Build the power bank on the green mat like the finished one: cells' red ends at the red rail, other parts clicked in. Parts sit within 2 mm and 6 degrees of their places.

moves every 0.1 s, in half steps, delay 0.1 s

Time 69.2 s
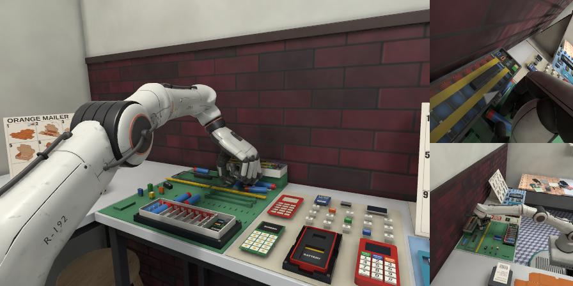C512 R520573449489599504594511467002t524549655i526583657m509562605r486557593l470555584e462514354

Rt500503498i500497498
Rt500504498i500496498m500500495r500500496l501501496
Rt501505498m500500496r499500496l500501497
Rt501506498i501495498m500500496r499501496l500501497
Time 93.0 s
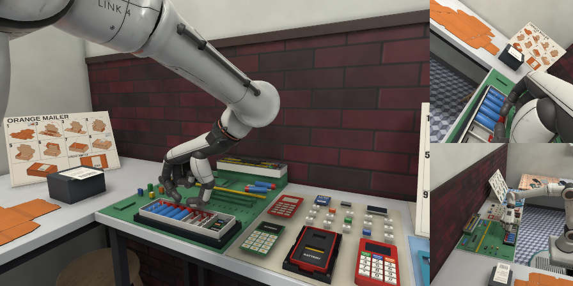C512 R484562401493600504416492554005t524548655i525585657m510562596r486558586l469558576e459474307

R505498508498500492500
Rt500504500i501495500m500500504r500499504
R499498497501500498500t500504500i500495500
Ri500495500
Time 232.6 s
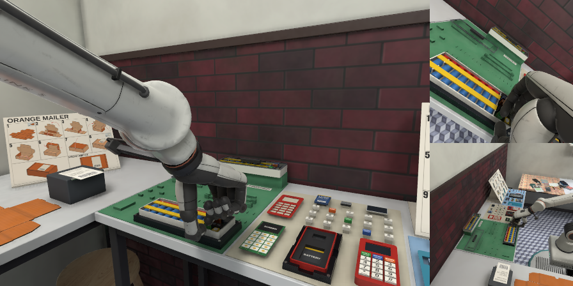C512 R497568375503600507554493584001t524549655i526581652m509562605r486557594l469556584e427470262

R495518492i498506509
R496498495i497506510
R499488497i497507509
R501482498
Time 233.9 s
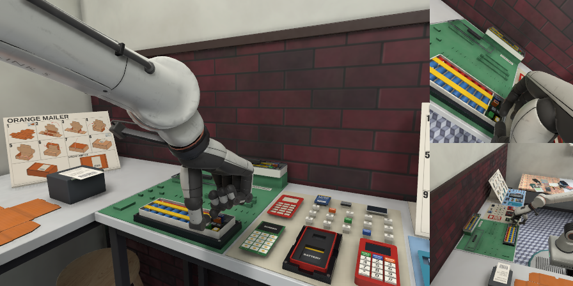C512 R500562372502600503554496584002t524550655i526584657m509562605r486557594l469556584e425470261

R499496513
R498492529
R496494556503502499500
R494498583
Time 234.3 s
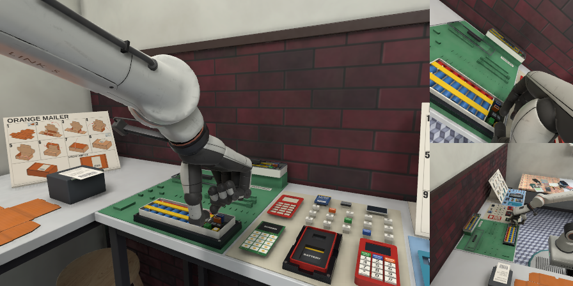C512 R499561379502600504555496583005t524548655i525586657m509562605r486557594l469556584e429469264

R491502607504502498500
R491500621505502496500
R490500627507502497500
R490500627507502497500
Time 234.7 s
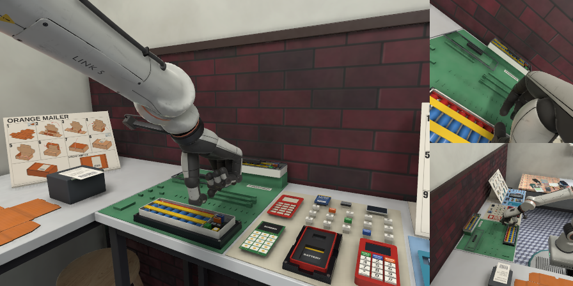C512 R498561401503600505556494583005t524548655i525586657m509562605r486557594l469556584e438467277

R489500625507502497500
R489498625507502497500
R492498624507504497500
R492498624508504498500
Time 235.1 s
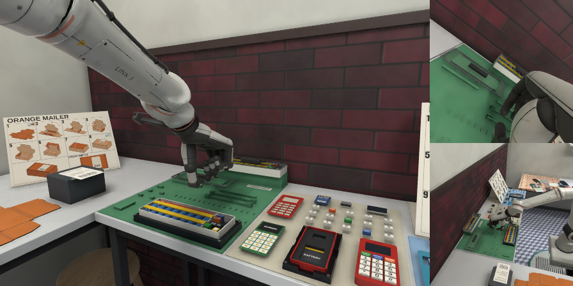C512 R495561432505600507558492581005t524548655i525586657m509562605r486557594l469556584e447471304

R492498624508502498500
R493498622508502495500
R492504612
R492510596507502497500
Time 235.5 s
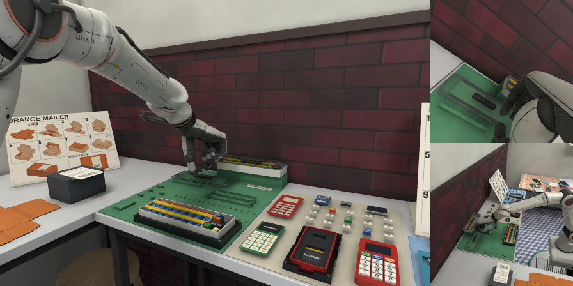C512 R493562459507599509559489580005t524548655i525586657m509562605r486557594l469556584e450481326

R495518565
R500520538
R502512515506500499500
R501502503
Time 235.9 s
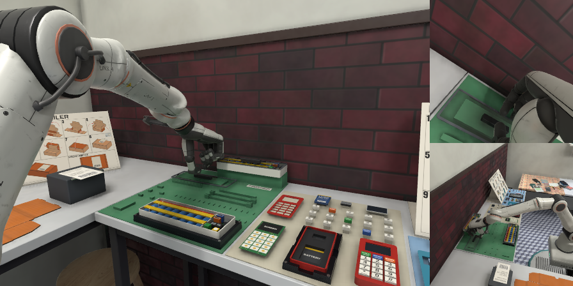C512 R493566470508599510560487579005t524548655i525586657m509562605r486557594l469556584e451487334

hold
hold
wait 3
R502496497
hold
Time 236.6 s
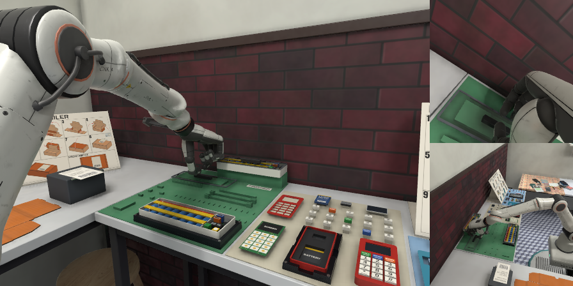C512 R493566470508599512560486579005t524548655i525586657m509562605r486557594l469556584e451486334

hold
hold
R500508500500502500500
R499518502
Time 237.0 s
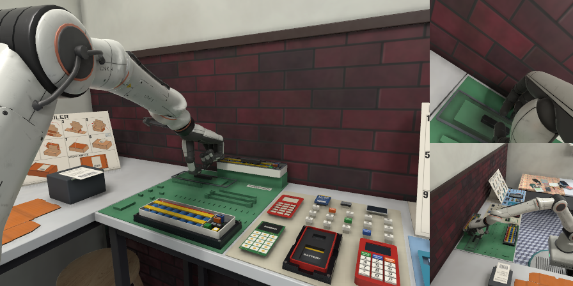C512 R493566470508599512560486579005t524548655i525586657m509562605r486557594l469556584e451487334

R498524499
R499522497
R499514497
hold
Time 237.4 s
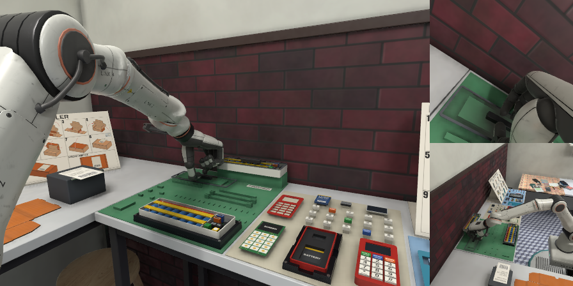C512 R493571470508599512560486578005t524548655i525586657m509562605r486557593l469556584e451487335

hold
Rt500504500i500496500
Rt501506500i501494500
Rt500505500
Rt500500499i500498498
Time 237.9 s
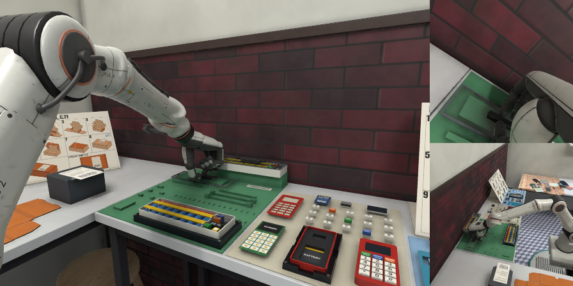C512 R492571470508599512560486578000t524551655i526583658m509562605r486557593l469556584e451488335

Rt501503497i501495496m500500498r500500498l501500498
Rt501507496i501492495m500499495r500500496l501501496
Rt501509496i501492496r500500496
Rm500500495r500500496l501501496
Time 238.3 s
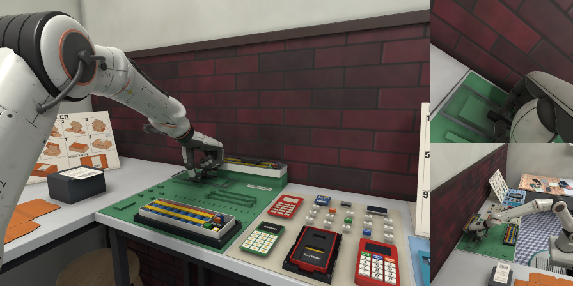C512 R493571470508599512560486579000t525551654i526581656m509562603r486557591l470556582e451488335

Rm500500495r500500496l501501497
Rm500500496r500501496l501501497
Rm500500496r500501496l500501497
Rm500500496r500501496l500501497
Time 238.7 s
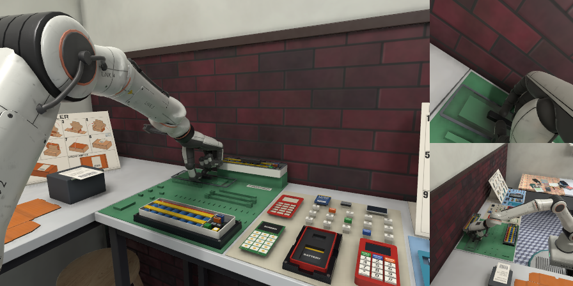C512 R493571470508599512560486579000t524551654i526581656m509561596r486557586l470557577e451488335

R501490498m500500496r499501496l500501497
R499484494m500501497r499501497l500501497
R492486483
R485490472m500502498r500502498
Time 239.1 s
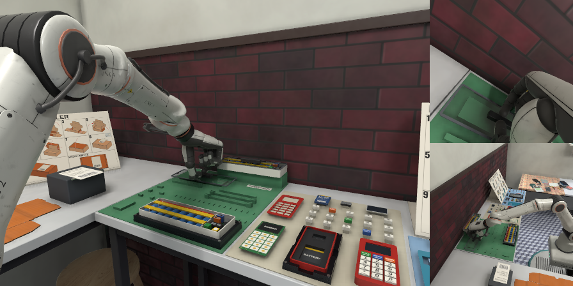C512 R492570469508599512560486579000t524551654i526581656m509562591r486559581l469559573e450486334

R482484461
R483474447
R488458432
R495448417500500500500
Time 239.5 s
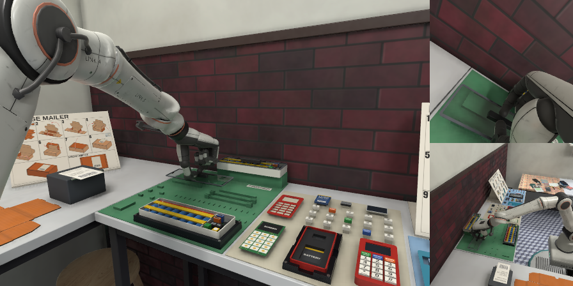C512 R488566460508599512560485578000t524551654i526581656m509564590r486560580l469559572e448479323

R496460404499502497500
R495480394
R495494394498500499500
R496496392498500499500
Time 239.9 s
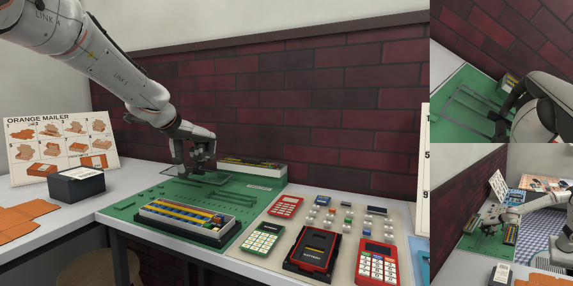C512 R487559439510599513561483578000t524551654i526581656m509564589r486560580l469559572e444470303

R494498391498502499500
R493498393498502499500
R496500392498500499500
R496500392498500499500
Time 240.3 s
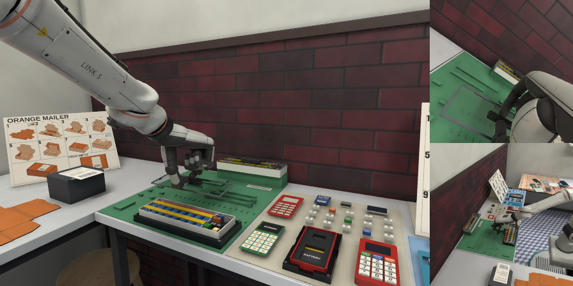C512 R486559419512598514561481577000t524551654i526581656m509564589r486560580l469559572e441467287

R496500404498502499500
R497500421
R499506448
R499512471
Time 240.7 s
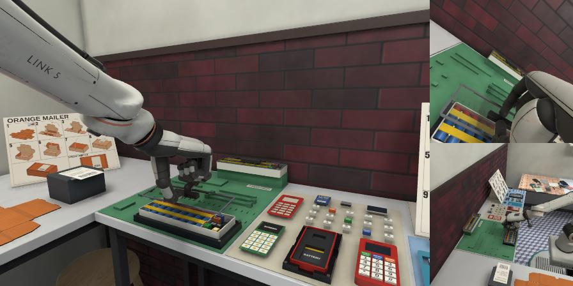C512 R485559397513598515561480577000t524551654i526581656m509564589r486560580l469559572e435469264

hold
R501502498498500499500
hold
hold
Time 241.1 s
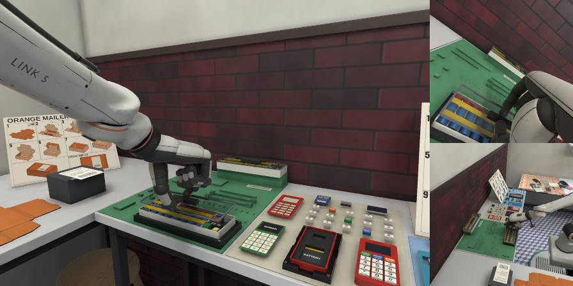C512 R485561395513598515561480577000t524551654i526581656m509564589r486560580l469559572e435469264

hold
hold
hold
R500500500
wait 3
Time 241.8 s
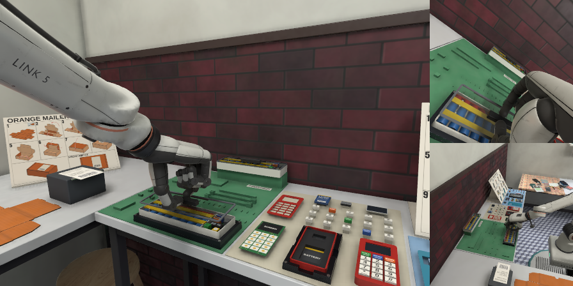C512 R485561395513598514561481577000t524551654i526581656m509564589r486560580l469559572e435469264

R501502498496500502500
R500506500492500505500
R500514500
R499520497
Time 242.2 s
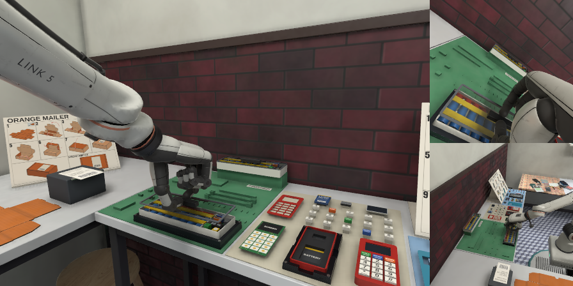C512 R484563395511599511561485578000t524551654i526581656m509564589r486560580l469559572e436468266

R499516494
R497506493
R495498492499500502500
R497498493
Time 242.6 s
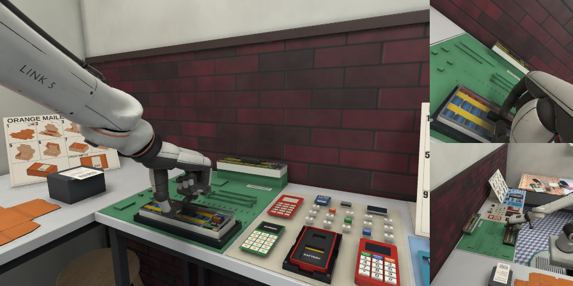C512 R484565394511599510561485578000t524551654i526581656m509564589r486560580l469559572e436468266

R500502496497504505500
R504506498495506509500
R504504500496502507500
R502502501498498503500
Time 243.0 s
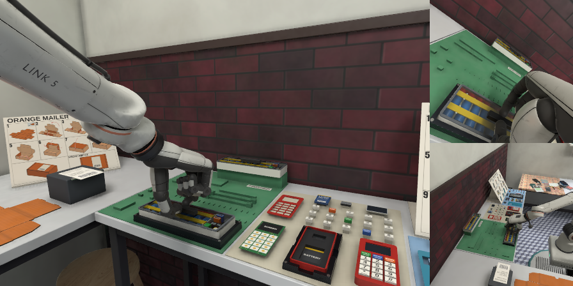C512 R484566394507599507563490577000t524551654i526581656m509564589r486560580l469559572e436468268

R503500502499496502500
R505500503500494500500
R505500503
R502500501
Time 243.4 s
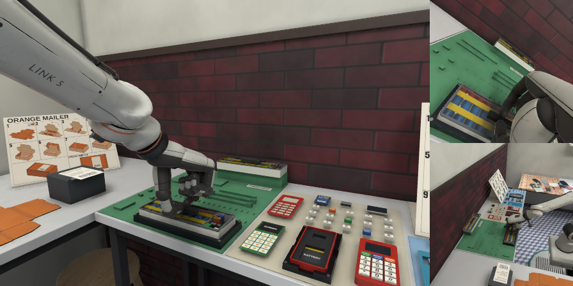C512 R484566394506600507561491579000t524552654i526582656m509564589r486560580l469559572e436468269

R500500500
R498500499500502500500
R499500497
hold
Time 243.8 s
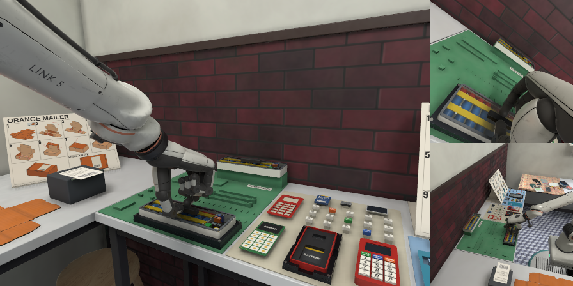C512 R484566394506600507562491578000t524552654i526582656m509564589r486560580l469559572e436468269

Ri501493498r499501499
hold
Rt501507497i501495498r500501500
Rt500502499i500498499r501500500
Rt500499500i500501500
Rt500498500i500501500
Rt500498500i500502500
hold
Rt500499500
hold
R500496500
R503482499498498503500
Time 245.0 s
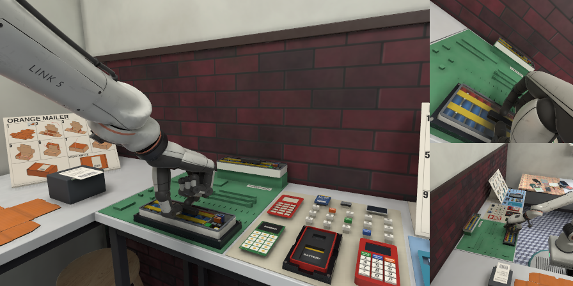C512 R484566394506600507562491578004t524549654i525584657m509564589r487561580l469559572e436468269

R506468499495494504500t500503501i500497500m499498516r499496514l501496513
R507466497491488506500t500505500i500495500
R508474498489486510500t500505500i500495500
R506486499493490507500t500504500i501495500m500501503l500500502
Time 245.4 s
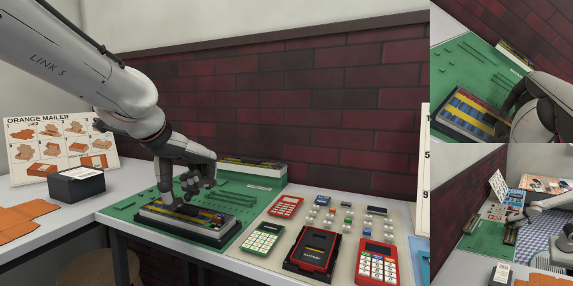C512 R485560394502600502557497582000t524552654i526581657m509561604r486557593l470555584e436468270

Rt500503500i501495500
Rt500503500i501494500
Rt500504500
Rt500504500
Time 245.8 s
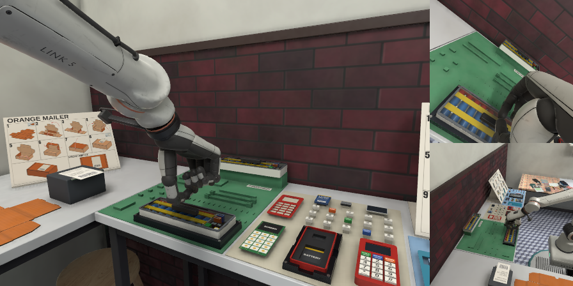C512 R485559394500600500554500584000t524556655i527575657m509562605r486557593l470555585e436468270

Rt500502499i500497498l501500499
R501500498i500496498m500500496r500501497l501501497
R501510498m500499495r500500496l501500496
R501520498t501502499m500500495r500500496l500500496
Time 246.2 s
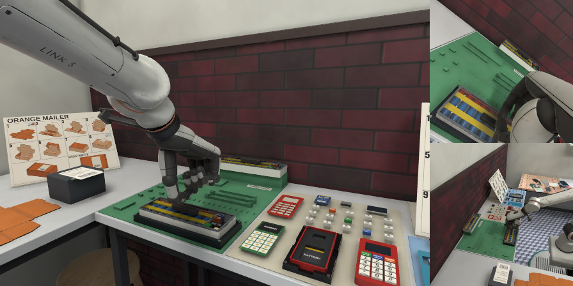C512 R485560394500600501554500584000t524557655i526574657m509562603r486557592l470556583e436468270

R501520498m500500496r500501496l500501497
R501516498m500501497l500501498
R501516498l500501498
R500522496t500502499r500501499
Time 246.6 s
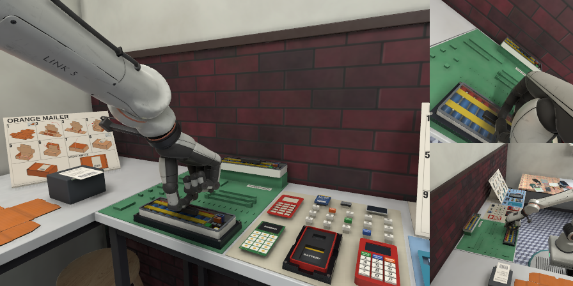C512 R485563394500600501554499584000t524557655i527573656m509562598r486558587l470557579e436468271

R499530494i500499500l501500499
R498538492t501505498i501496499
R496542491t501509497i501493498m500500497r500501498l501501498
R496546491t501510497i501492498m500500496r500501496l500501497
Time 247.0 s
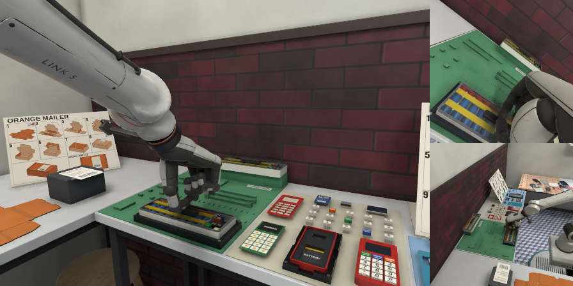C512 R486565394500600503554498584000t525556653i527573654m509562597r486559586l470557577e436467272

Rm500500496l500501497
R498542492m500500496r500501496l500501497
R499522494m500501496
R499502497
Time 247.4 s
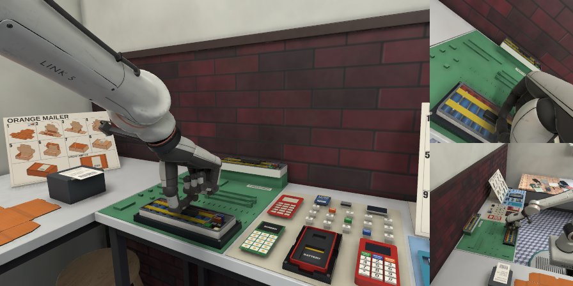C512 R485564394500600502554498584000t524557653i527573654m509563591r486560581l469559573e436468271

R500488500m500501498r499502498l500501499
R500478500
R500472500
R501476498
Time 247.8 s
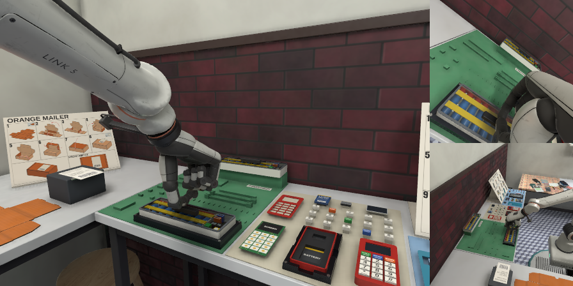C512 R485561394500600501554500584000t524557654i527573656m509564589r485561579l469560572e436468271

R501488498
hold
hold
R500484500t501508496i501493496
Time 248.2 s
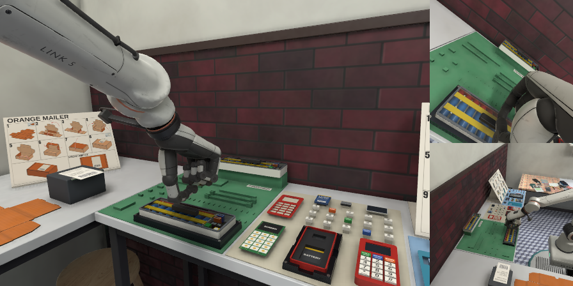C512 R485559394500600500554500584000t524557654i527573656m509564589r485561579l469560572e436468270

R501464498t501500498i501501498m500500503r500499502l501499502
R506440490t500487501i499515500m500499506r500498505l501497507
R515428476t499478503i497524501m500498513r501495510l500498507
R528430454t499480503i497521501m500500509r501497510l500499504
